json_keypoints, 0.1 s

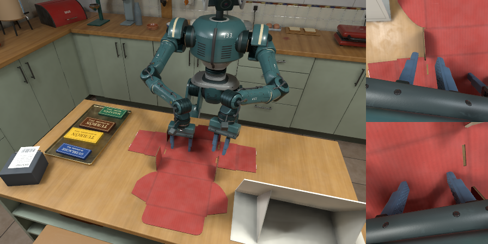R 566 -52 16, 14 0 -99, 4 -100 0, 69. L 633 123 111, 33 -6 -94, -23 -97 -2, 32. Base. Camera 1299 158 778, -75 -21 -63, -27 96 0
{"right": {"points": [548.8, -52.3, 134.8, 564.0, -7.5, 15.9, 567.8, -96.3, 16.1]}, "left": {"points": [593.2, 130.9, 224.4, 626.6, 98.1, 110.9, 638.7, 148.4, 111.7]}, "base": [0.0, 0.0, 0.000]}

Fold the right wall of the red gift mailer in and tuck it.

{"right": {"points": [549.3, -52.0, 122.1, 564.0, -8.3, 2.6, 568.0, -98.0, 4.0]}, "left": {"points": [623.9, 125.0, 206.7, 668.6, 99.1, 95.4, 667.7, 150.9, 95.0]}, "base": [0.0, -0.1, 0.000]}
